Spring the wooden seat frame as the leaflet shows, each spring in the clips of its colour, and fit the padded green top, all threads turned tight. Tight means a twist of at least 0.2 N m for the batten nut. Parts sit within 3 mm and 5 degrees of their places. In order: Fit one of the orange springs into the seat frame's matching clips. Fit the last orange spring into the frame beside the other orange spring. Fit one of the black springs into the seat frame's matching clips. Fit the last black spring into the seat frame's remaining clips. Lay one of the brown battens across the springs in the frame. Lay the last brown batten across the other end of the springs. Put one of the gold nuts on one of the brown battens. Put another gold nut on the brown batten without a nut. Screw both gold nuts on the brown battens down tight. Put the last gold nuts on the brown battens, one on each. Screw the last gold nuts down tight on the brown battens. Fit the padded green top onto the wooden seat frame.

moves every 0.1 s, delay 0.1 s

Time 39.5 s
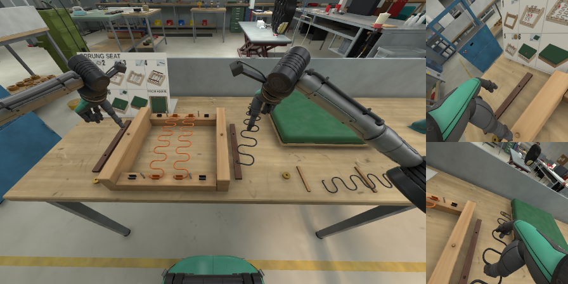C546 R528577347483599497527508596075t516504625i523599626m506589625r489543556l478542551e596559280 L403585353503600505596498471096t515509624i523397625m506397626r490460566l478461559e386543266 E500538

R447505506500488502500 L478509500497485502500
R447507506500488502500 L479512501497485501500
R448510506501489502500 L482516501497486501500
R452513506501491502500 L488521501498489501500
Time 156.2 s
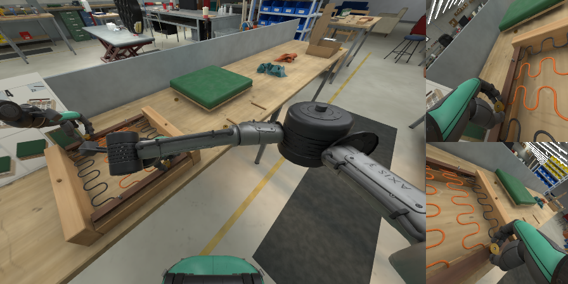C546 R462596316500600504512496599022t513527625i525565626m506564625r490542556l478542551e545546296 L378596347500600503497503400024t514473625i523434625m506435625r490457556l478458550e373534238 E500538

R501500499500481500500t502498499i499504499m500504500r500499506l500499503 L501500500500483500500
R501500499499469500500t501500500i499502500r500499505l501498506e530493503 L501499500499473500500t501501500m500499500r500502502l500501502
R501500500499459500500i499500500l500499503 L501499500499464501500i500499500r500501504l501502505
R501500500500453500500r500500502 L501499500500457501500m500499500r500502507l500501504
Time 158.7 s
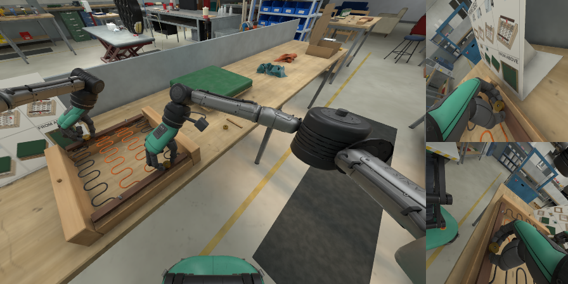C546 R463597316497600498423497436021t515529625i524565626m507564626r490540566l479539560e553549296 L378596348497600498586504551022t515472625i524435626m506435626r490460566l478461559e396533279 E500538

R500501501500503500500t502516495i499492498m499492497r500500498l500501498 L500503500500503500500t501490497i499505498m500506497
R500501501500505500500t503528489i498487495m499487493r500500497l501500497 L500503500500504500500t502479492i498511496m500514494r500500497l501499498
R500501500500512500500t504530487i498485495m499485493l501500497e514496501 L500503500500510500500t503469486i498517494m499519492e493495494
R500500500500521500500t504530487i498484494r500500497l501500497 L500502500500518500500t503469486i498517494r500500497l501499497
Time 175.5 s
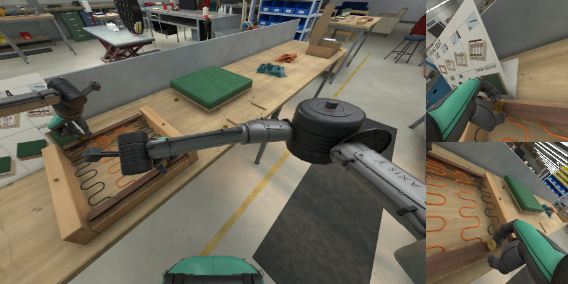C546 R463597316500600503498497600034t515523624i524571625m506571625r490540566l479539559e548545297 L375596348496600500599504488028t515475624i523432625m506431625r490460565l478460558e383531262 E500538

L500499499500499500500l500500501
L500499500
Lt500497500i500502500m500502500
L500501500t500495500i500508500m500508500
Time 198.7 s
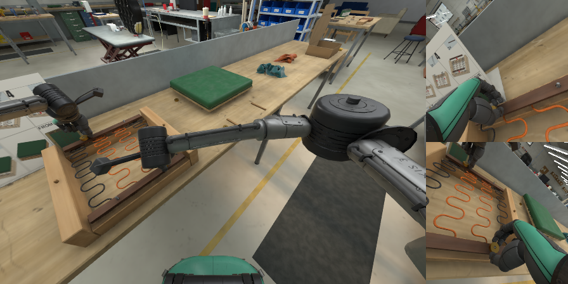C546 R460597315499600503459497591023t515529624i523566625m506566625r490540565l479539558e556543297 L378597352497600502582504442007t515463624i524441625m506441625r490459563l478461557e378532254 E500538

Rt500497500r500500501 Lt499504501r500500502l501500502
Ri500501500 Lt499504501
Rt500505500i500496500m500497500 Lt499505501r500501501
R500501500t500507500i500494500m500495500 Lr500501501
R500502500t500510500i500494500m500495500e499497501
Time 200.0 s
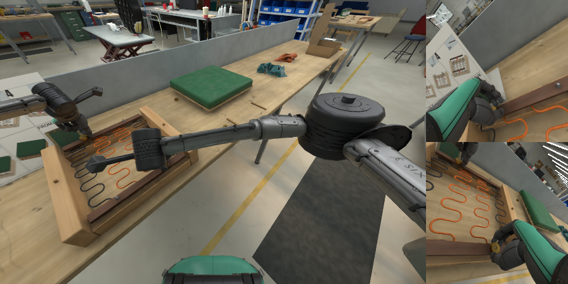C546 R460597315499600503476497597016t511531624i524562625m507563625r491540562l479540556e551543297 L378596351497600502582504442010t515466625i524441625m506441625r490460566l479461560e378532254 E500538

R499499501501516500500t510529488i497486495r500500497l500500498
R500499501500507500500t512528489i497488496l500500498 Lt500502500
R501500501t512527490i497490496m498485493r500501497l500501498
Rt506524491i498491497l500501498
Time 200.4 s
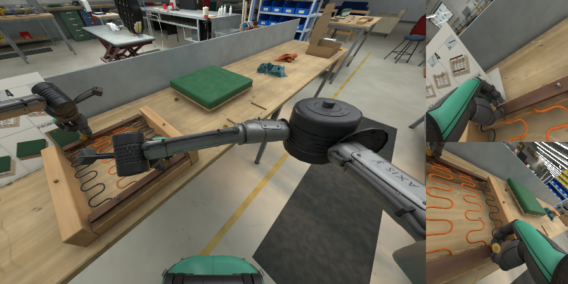C546 R460597315500600504495496600015t514531624i524560625m507564626r491540559l479540554e547545297 L378596351497600502582504442010t515466625i524441625m506441625r490460566l479461560e379532254 E500538

Rt504523492i498492497m498486494r499501498 Lt500501500
R502500500500506500500l500501499
R503500500500511500500t503523492r499501499l500501499e491499499
R502500500500514499500 Lt500500501
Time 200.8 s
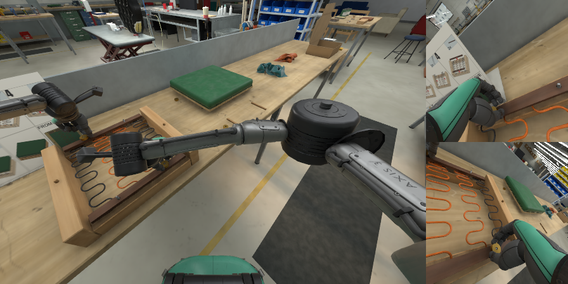C546 R460597315499600504500496600015t515532624i523560625m506564626r490541557l478541552e546545296 L378596351497600502582503442011t515467624i524441625m506441625r490460566l479461560e378532254 E500538

R502500501500514499500 Lt500499500
R502500500500509500500r500502499 Lt500498500
R502500500500504500500
Rt508523491i499493498 Lt500497500
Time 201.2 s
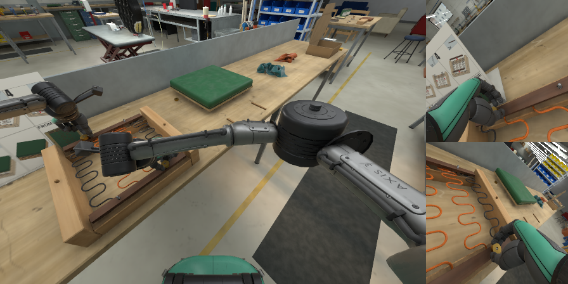C546 R460597315500600504515496599015t512532624i523559624m506565626r490543556l478542551e542545296 L378596351497600502582503442011t515467625i524441625m506441625r490460566l479461560e379532254 E500538

R502500500
hold
R503500500500505500500m499484493 Lt499497499
R504500500500509500500
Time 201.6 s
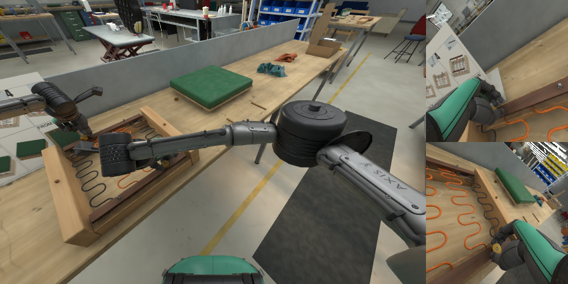C546 R460597315500600504516496599015t513532624i524559625m506565626r490543556l478542551e541545296 L378596351497600502582503442010t516466625i524441625m506441625r490460566l479461560e378532254 E500538

R504500500500511499500 Lt499497499
R503500500500511499500 Lt499498499
R502500500500507500500
Ri497491497
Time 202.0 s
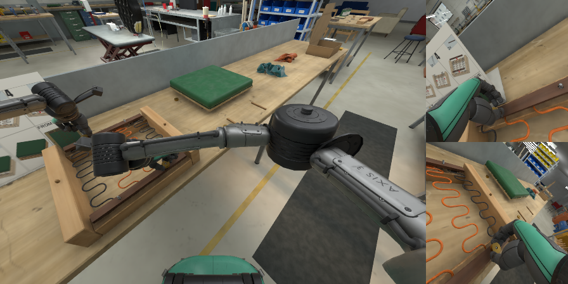C546 R461597315501600504530496595015t513532624i525560625m505564626r490543556l478542551e538546295 L378596351497600502582503442009t515465624i524441625m506441625r490460566l479461560e379532254 E500538

hold
hold
R503500501t509529488i497487495m501481491
Rt509531486
R503500501499502500500i497486494m500480490
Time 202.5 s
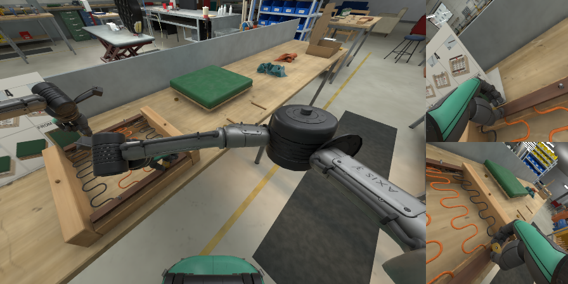C546 R461597315501600504530496595015t513532624i524560625m506564626r490543556l478542551e538547295 L378596351497600502582503442009t515465624i524441625m506441625r490460566l479461560e378532254 E500538

R502500501499504500500
R501500500500507499500
R501500500500509499500
R502500500500510500500
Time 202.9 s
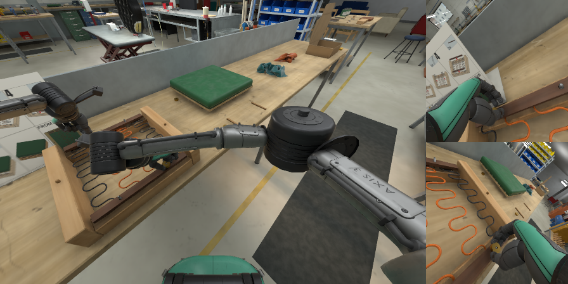C546 R461597315501600504536496593014t513532624i525559625m506564625r490543556l478542551e537547294 L378596351497600502582503442009t515465624i524441625m506441625r490460566l479461560e378532254 E500538

R502500500500511500500e492499497
R502500500500511500500t512532486i496487495
R501499500500510499500
R501500500500507499500
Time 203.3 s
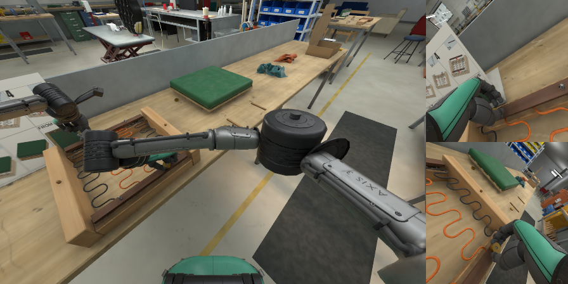C546 R461597315501600504549496587014t511532624i525559625m506564625r490543556l478542551e534548293 L378597352497600502582503442010t515466624i524441625m506441625r490460566l479461560e379532254 E500538

R501500500500503500500
hold
Rt514532486
Rt511525491i497490497m500484493 Lt498501499i500497500m500497500
Rt504509498i499497499m500494498 Lt498507500i500491500m500492500
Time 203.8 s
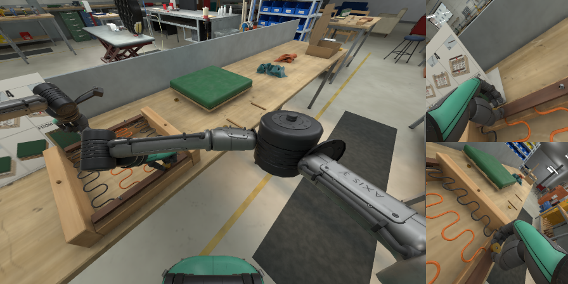C546 R461597316502600504552496585014t511532624i524559625m506564625r490543556l478542551e532548293 L378596352497600502582503442010t515466624i524441625m506441625r490460566l479461560e378532254 E500538

Rt500499500i500501500m500501500 Lt498513499i500488500m500488500
Rt500499500 Lt498515500
Rt501499500i500502500m500502500 Lt498514500
Rt501498500i500502500m500502500 Lt499510500
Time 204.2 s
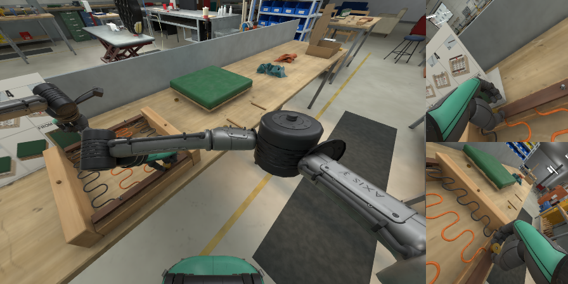C546 R462597316502600503553496585019t510530624i525561625m506566626r490543556l478542551e532548292 L378597351497600502582503442033t514477623i524429625m506429625r490460566l479461560e379532254 E500538

Rt502494500i500507500m500505500r500499501l500499501 Lt501501501
Rt504490500i500511500m500507500r500499502 Lt502496501
Rt505490500i499510500m500504499r500498506l501498505
Rt505492500i499504500m500500499r500499504l500499503
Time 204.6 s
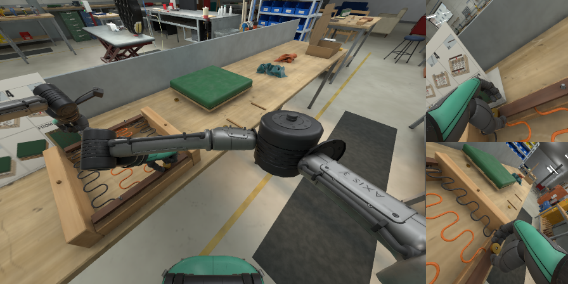C546 R462597316502600503553496585029t512526624i525567625m506571626r490542557l478541552e532548292 L378597351497600502582504442037t514481624i524429625m506429625r490460566l479461560e378532254 E500538

R500498500t504496500r500499507l501499506 L500498500
R500490499t503498501r500499505e500490502 L500495500t500499500
R502481500t500502500l501499504e502479504 L501491500
R514477501500497500500t498504500e517471509 L501486499
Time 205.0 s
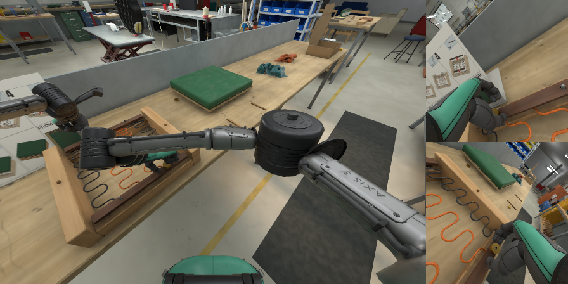C546 R462595315502600503553496585038t517518624i524571625m506571625r490540565l479539558e533544293 L378595351497600502582504442034t515478625i524429625m506429625r490460566l479461560e378531253 E500538

R529478502500493500500t498504500r500500501e533473511 L501483500
R545485504500489500500e551475511 L503481504500501500500
R553491505499487500500e562468507 L505481510500502500500
R558498506499485499500e567469501 L508488518500503500500
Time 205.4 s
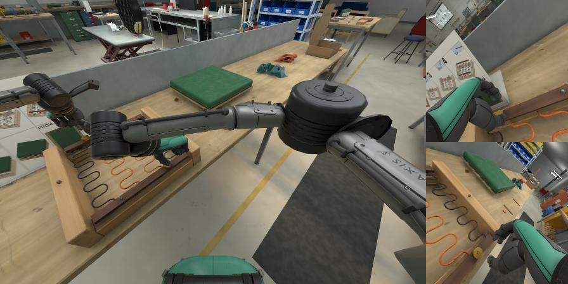C546 R472587317501600504545496589034t515522624i524571625m506571625r490540566l479539559e546536297 L378590352497600502581504442034t515478625i524429625m506429625r490460566l479461560e379530253 E500538

R558499506499485499500e569480494 L510494525500503500500
R557501505499484500500e571491486 L510499527500503500500e514494524
R556502505499484500500e571499479 L510500526500503500500
R557504505500484500500e572505470 L509500522501503500500
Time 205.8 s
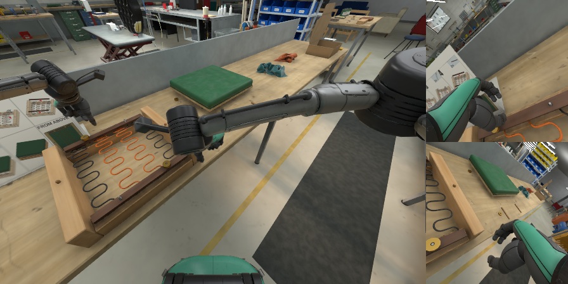C546 R499587319500600504521496598034t515522624i524571625m506571625r490540566l479539559e582526292 L382586362497600501578503438034t515478625i524429625m506429625r490460566l479461560e384528263 E500538

R556506505500485500500 L508501517500502500500
R553507505500486500500 L506499515501502500500
R548510504500488499500 L505500512
R537512503500491499500 L502499507
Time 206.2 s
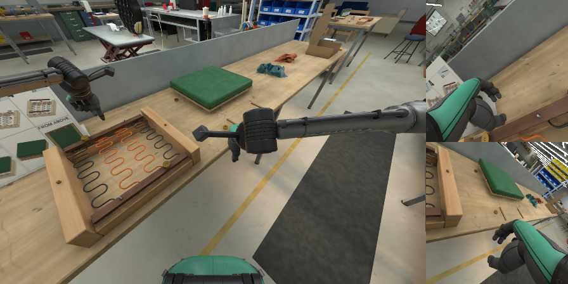C546 R520589321500600504501496600034t515522624i524571625m506571625r490540566l479539559e603529280 L385586369497600502577503436034t515478625i524429625m506429625r490460566l479461560e387528268 E500538

R525512502500494500500
R512508501
hold
R500500500 L500500500
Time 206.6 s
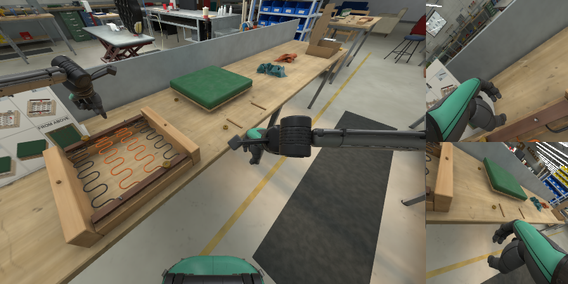C546 R531594322500600504491496600034t515522624i524571625m506571625r490540566l479539559e614532269 L386586371497600502576503435034t515478625i524429625m506429625r490460566l479461560e388528270 E500538

hold
hold
B503497500
B508492500
B515485500
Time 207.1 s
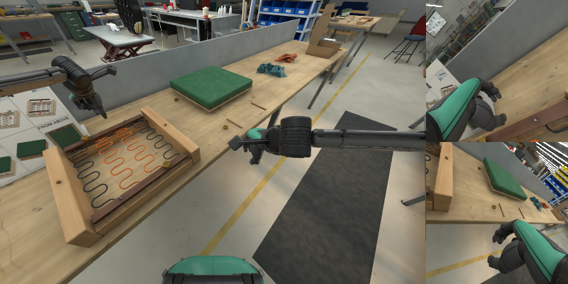C546 R532594322500600504491496600034t515522624i524571625m506571625r490540566l479539559e615532269 L386586371497600502576504435034t515478625i524429625m506429625r490460566l479461560e389528270 E500538

B521479500
B526474500
B530470500
B534466500
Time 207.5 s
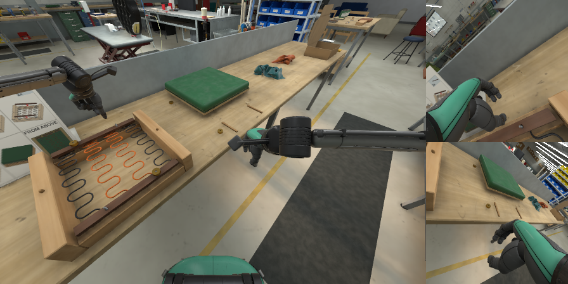C546 R531594322500600504492496600034t515522624i524571625m506571625r490540566l479539559e614532269 L386586371497600502576503435034t515478625i524429625m506429625r490460566l479461560e389528270 E500538

B537464500
B539462500
B539461500
B539461500
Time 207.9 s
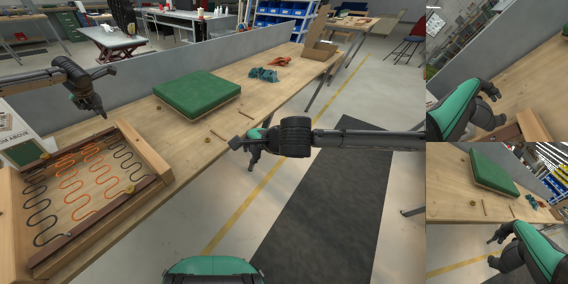C546 R531594322500600504492496600034t515522624i524571625m506571625r490540566l479539559e614532269 L386586371497600502576504435034t515478625i524429625m506429625r490460566l479461560e389528270 E500538

B538463500
R506503503 B536464501
B532467500
R507504504499500501500 L507501504499500501500 B528471499
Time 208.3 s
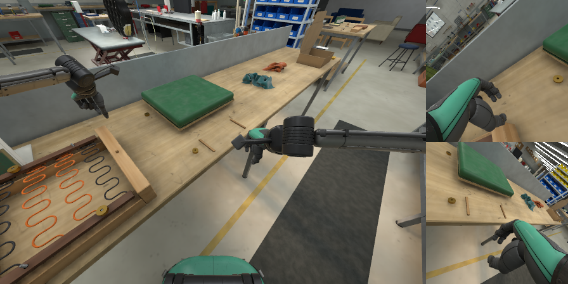C546 R535593324501600505491495600034t515522624i524571625m506571625r490540566l479539559e620533270 L389587373498600503576503435034t515478625i524429625m506429625r490460566l479461560e395528274 E500538

B523477499
R496499498 B517484500
B511490501
hold
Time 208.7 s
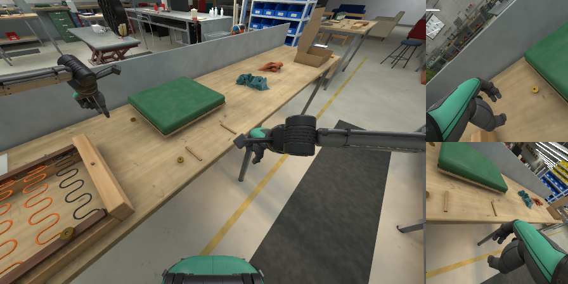C546 R534594324500600504491496600034t515522624i524571625m506571625r490540566l479539559e619533269 L389586373497600502576503435034t515478625i524429625m506429625r490460566l479461560e393528273 E500538

hold
hold
hold
hold
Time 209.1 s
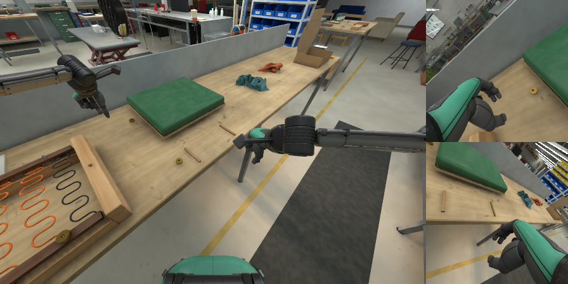C546 R535594324500600504491496600034t515522624i524571625m506571625r490540566l479539559e619533269 L389586373497600502576503435034t515478625i524429625m506429625r490460566l479461560e394528274 E500538

hold
R491503502t500497500i500503500m500503500 L503504506500502500500t500503500i500497500m500497500
R479503503 L505507510500504500500
R466503504 L506510513500506500500
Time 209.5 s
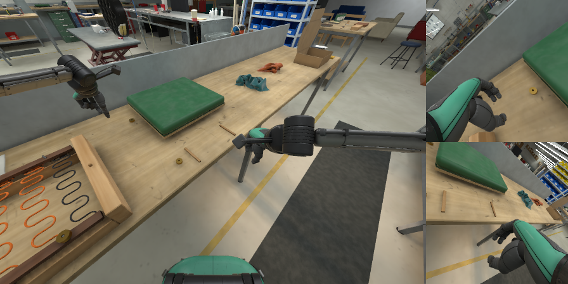C546 R533594324500600504491496600035t515522624i524572625m506572625r490540566l479539559e618533270 L389587373497600502576503435035t515478625i524428625m506428625r490460566l479461560e393528274 E500538

R457504506e456497543 L506511514500507500500
R451504506e448498544 L507512516500509500500
R448503506e442500541 L507513517500510500500
R446503506e440502536 L508513518500511500500
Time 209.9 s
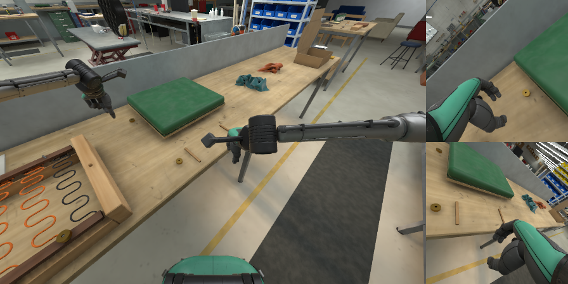C546 R516595326500600504492496600040t515519624i524574625m506574625r490540566l479539559e604533285 L392591379498600502568503427040t515481625i524426625m506426625r490460566l479461560e397530277 E500538

R445503506e438502530 L508513519500512500500
R445503506e437503524 L508513519500512500500
R447504506e437504518 L507513517501511500500
R450507506e440506513 L507513516501509500500
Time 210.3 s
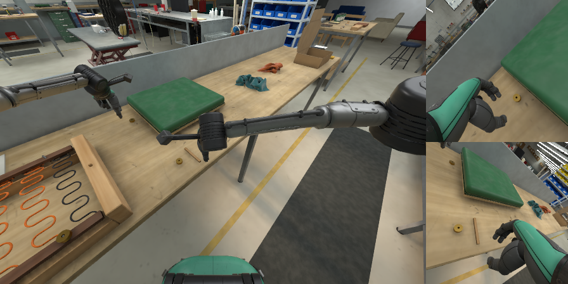C546 R492596328500600503492497600040t515519624i524574625m506574625r490540566l479539559e582535296 L395596386498600502555503417040t515481625i524426625m506426625r490460566l479461560e402533282 E500538

R455508506e444506508 L507511515500508500500
R466512504e455507503 L506511513500507500500
R478514503 L505508512501505500500
R490510502 L504505507
